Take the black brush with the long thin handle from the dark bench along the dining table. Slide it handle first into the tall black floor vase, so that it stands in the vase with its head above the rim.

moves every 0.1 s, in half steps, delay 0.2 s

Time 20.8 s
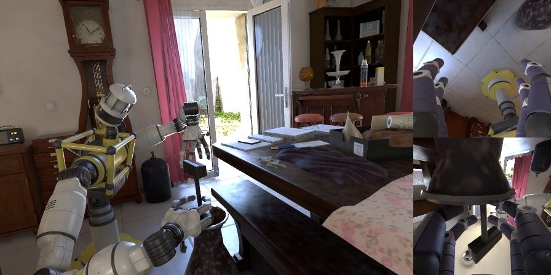C511 R480627509533505594406503533051t529461734i529538735m471539735r471463734e343666446 L472614638500600500456500410202t529617735i529383735m471383735r471617735e443566746

R468476412t500472500i500529500m500528500r500470500
R471478417
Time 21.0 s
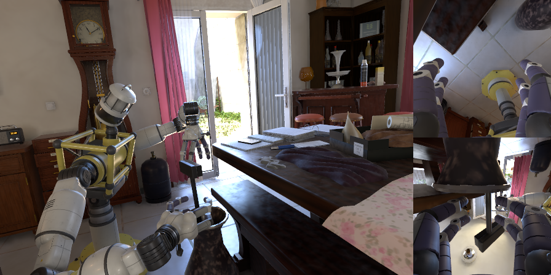C511 R477625502533505594406503533084t529445735i529554735m471555735r471446735e342665445 L472614638500600500456500410202t529617735i529383735m471383735r471617735e442566746

R474482423
R481490444
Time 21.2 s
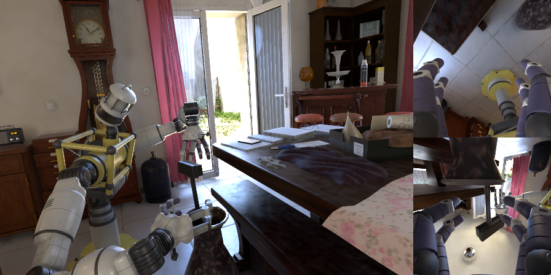C511 R473622490533505594406503533126t529424735i529575735m471575735r471424735e340660442 L472614638500600500456500410202t529617735i529383735m471383735r471617735e443566746

R488496464
R494500483
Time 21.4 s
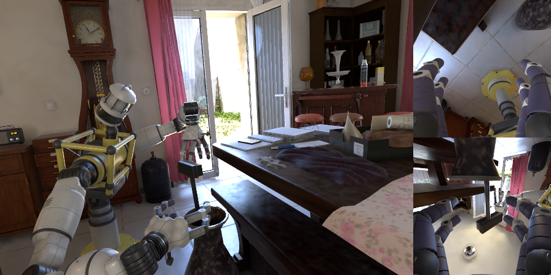C511 R471621484533505594406503533129t529422735i529577735m471577735r471422735e339658441 L472614638500600500456500410202t529617735i529383735m471383735r471617735e443566746

hold
hold
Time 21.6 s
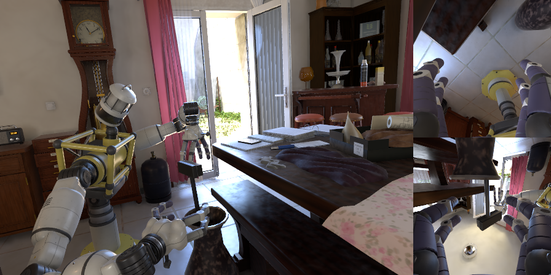C511 R470621481533506594406503533129t529422735i529577735m471577735r471422735e339658440 L472614638500600500456500410202t529617735i529383735m471383735r471617735e443566746

hold
hold
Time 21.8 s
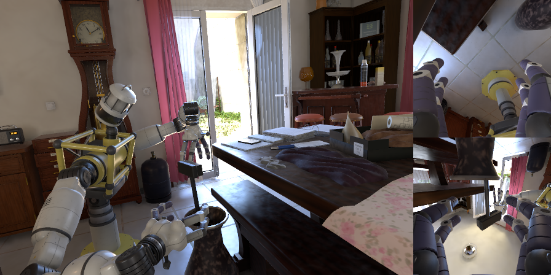C511 R470621482533506594405503532129t529422735i529577735m471577735r471422735e339658440 L472614638500600500456500410202t529617735i529383735m471383735r471617735e443566746

hold
hold
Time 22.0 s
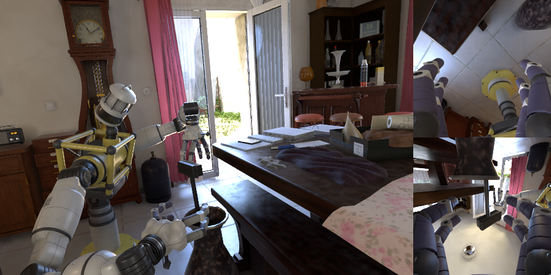C511 R470621482532506594405503532129t529422735i529577735m471577735r471422735e339657440 L472614638500600500456500410202t529617735i529383735m471383735r471617735e443566746

hold
hold
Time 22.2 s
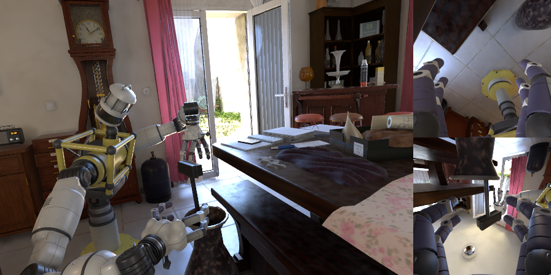C511 R470621482532506594405503532129t529422735i529577735m471577735r471422735e339657440 L472614638500600500456500410202t529617735i529383735m471383735r471617735e443566746

hold
hold
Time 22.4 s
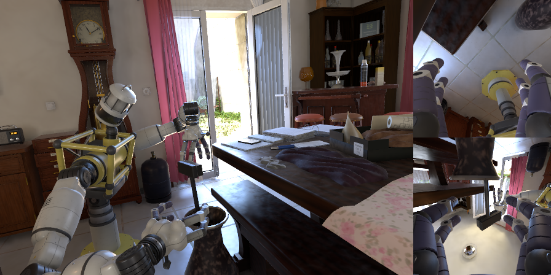C511 R470621482532506594405503532129t529422735i529577735m471577735r471422735e339657440 L472614638500600500456500410202t529617735i529383735m471383735r471617735e443566746

hold
hold
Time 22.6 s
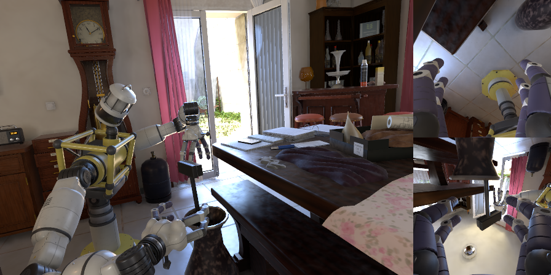C511 R470621482532506594405503532129t529422735i529577735m471577735r471422735e339657440 L472614638500600500456500410202t529617735i529383735m471383735r471617735e443566746

done
